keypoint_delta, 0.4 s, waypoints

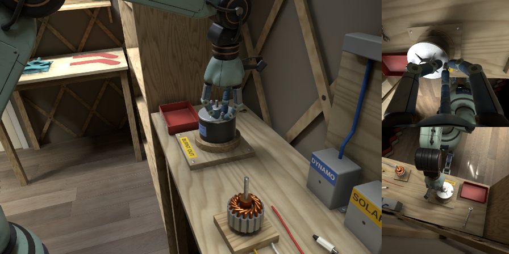R 61 315 642, -3 99 11, -32 9 -94, 15, tips 0 -15 146, 13 8 147, -13 8 146. Base. Camera 442, -3 48 88, 100 6 0

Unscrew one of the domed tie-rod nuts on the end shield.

R500501500495501486505498514t500507498i490494496m508494497 B500501500
